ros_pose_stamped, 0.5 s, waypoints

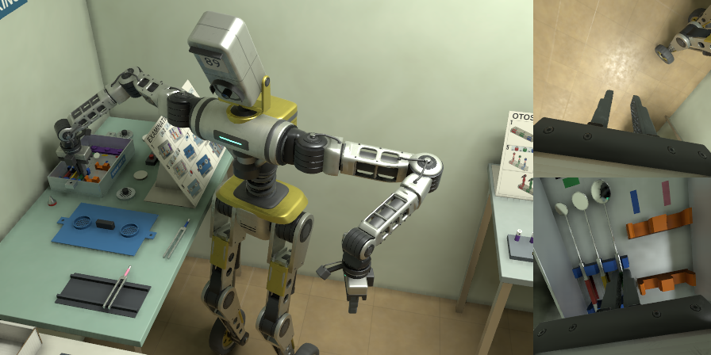R 128 -674 853, -16 -6 -99, -33 95 -1, 6. L 248 459 948, 1 0 -100, -85 -52 -1, 29. Base. Camera 1185 808 2105, -67 -43 -61, -53 85 -1
right_pose: {position: {x: 0.1283, y: -0.6741, z: 0.8528}, orientation: {x: 0.164, y: -0.983, z: 0.018, w: 0.083}}
right_gripper: {position: 0.0057}
left_pose: {position: {x: 0.2480, y: 0.4585, z: 0.9484}, orientation: {x: -0.873, y: 0.488, z: -0.002, w: 0.003}}
left_gripper: {position: 0.0295}
base: {forward: 0.0000, left: 0.0000, turn_left: 0.000}

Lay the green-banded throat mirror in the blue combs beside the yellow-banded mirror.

right_pose: {position: {x: 0.1282, y: -0.6741, z: 0.8517}, orientation: {x: 0.163, y: -0.983, z: 0.017, w: 0.085}}
right_gripper: {position: 0.0207}
left_pose: {position: {x: 0.2481, y: 0.4583, z: 0.9486}, orientation: {x: -0.873, y: 0.488, z: -0.001, w: 0.004}}
